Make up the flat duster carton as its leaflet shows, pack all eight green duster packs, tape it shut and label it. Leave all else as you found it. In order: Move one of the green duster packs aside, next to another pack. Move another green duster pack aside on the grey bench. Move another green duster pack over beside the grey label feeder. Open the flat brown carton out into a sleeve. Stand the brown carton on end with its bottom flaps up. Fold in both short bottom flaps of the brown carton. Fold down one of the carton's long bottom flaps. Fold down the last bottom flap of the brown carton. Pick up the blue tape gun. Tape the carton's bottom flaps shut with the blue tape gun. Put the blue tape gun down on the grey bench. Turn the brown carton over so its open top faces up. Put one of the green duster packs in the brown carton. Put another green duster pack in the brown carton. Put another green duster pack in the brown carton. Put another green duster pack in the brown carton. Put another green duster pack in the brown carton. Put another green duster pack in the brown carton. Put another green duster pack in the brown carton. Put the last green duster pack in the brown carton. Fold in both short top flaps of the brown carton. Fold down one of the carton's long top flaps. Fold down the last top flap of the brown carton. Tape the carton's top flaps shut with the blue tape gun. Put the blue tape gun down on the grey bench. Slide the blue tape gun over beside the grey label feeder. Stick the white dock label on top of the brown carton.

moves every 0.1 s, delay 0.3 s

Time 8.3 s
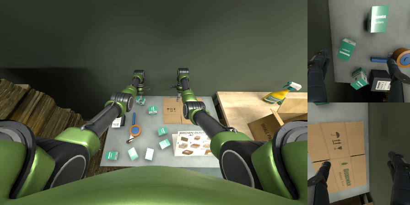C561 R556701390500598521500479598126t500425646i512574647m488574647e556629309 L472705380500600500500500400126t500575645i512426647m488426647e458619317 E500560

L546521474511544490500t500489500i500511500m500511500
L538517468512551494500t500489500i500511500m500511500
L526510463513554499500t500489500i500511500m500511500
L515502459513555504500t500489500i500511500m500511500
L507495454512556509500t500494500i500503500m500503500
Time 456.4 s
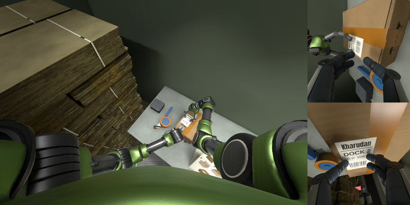C561 R580724335476587457574488434039t500469646i512525647m488525647e570651273 L558712310554559561461581456019t500519645i512483646m488483647e457656250 E500560

R498499492
R494493488t500504500
R488492482
R482494479t500500501
R483503480t500498501
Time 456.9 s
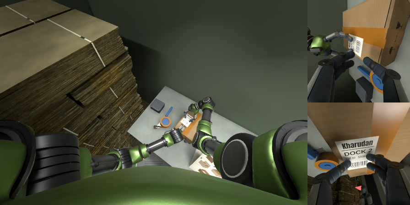C561 R579724334476587457574488434033t500475645i512525647m488525647e569651272 L558713309554559561461581456019t500519645i512483646m488483647e456656249 E500560

R487510486
R493510493t500498500
R497507497
hold
Rt500496501
